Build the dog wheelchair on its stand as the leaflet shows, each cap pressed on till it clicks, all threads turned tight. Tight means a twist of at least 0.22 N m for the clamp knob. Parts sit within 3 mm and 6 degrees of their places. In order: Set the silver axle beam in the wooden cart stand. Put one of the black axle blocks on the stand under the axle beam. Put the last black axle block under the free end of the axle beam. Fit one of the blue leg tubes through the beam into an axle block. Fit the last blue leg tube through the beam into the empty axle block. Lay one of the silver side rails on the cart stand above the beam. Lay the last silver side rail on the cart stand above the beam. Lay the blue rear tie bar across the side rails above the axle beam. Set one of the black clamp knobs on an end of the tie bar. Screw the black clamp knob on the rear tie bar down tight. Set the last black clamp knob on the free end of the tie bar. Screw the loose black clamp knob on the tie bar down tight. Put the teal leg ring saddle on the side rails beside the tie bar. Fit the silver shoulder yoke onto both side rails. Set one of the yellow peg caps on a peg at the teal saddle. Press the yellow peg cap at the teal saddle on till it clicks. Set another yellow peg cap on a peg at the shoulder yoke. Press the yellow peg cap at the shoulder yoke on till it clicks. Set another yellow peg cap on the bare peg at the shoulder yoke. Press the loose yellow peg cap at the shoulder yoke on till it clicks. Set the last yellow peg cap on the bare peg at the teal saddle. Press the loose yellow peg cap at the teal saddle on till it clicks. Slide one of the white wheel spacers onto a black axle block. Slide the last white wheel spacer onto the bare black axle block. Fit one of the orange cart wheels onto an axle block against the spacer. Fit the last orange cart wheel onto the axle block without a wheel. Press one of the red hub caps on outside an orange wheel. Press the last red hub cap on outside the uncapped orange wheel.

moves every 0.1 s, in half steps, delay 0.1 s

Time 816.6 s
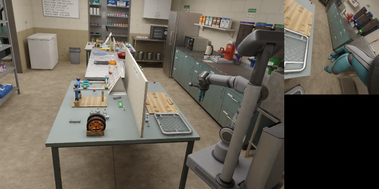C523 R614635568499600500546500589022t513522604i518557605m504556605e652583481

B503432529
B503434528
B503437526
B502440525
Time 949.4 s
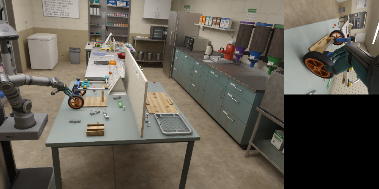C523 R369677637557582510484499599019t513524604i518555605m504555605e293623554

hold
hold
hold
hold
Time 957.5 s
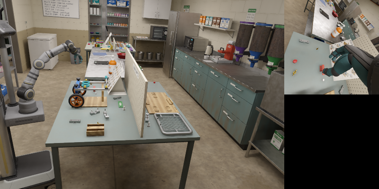C523 R352631741500600500545500589039t512514604i518565605m503565605e292624672

B494512542
B496508527
B498504512
hold
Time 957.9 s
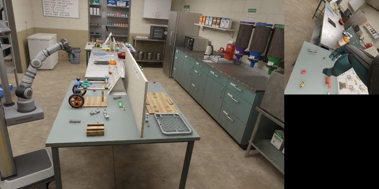C523 R335631753500600500535500594039t512514604i518565605m503565605e282624680

hold
hold
hold
R502524499t500501500
R503552501i500499500m500499500
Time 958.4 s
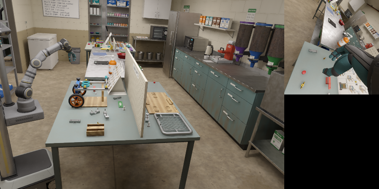C523 R336631753500600500535500594039t512514604i518565605m503565605e282624680

R503590503
R504616505
R505638507
R503646507
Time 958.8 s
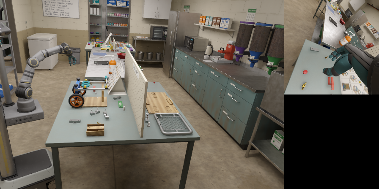C523 R336646754500600500535500594037t512514604i518564605m503565605e276620675

R503650507500500500500
R504650505
R504648505
R504638505e504512524
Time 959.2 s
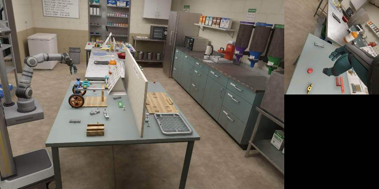C523 R337671755500600500535500594037t512514604i518564605m503565605e275620675

R503614503e504512524
R503584501
R502550499
hold
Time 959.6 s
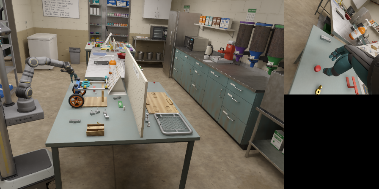C523 R337689756500600500535500594037t512514604i518564605m503565605e276622678

hold
hold
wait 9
R501520497
R501540497
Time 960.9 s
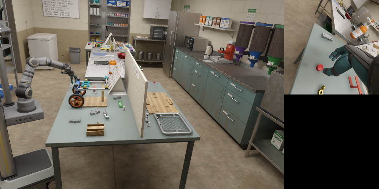C523 R337691756500600500535500594037t512514604i518564605m503565605e276622678

R503556497
R502556499
R504554498
R502546499
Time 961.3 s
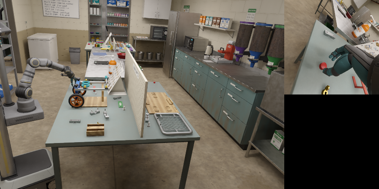C523 R337699756500600500535500594037t512514604i518564605m503565605e278624681

R502532499
hold
hold
hold
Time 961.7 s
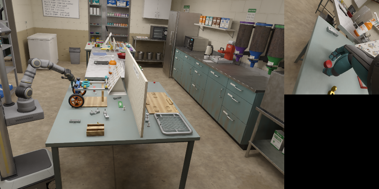C523 R337704756500600500535500594037t512514604i518564605m503565605e279624682

hold
Rt500505500i500495500m500495500
hold
Ri500495500m500495500
Rt500504500i500495500m500495500
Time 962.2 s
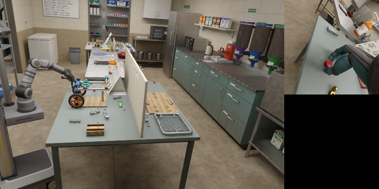C523 R337704756500600500535500594028t512519604i518559605m504560605e279624682

Rt500504500i500495500m500495500
Rt500504500i500495500m500495500
Rt500504500i500495500m500495500
Rt500499500i500495500m500495500
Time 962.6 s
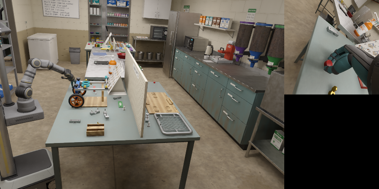C523 R337704756500600500535500594020t512522605i518554606m504554605e279624682

Rt500503499i500498499m500500499
Rt501509498i500496498m500500499
Rt501515496i500495498m500499499
Rt501511497
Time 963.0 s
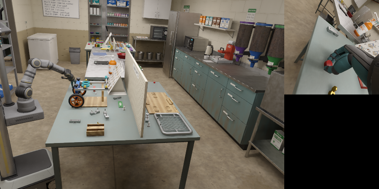C523 R337704756500600500535500594018t513523604i518553605m503554605e279624682

Rt501507498i499495499
Rm500497499
hold
hold
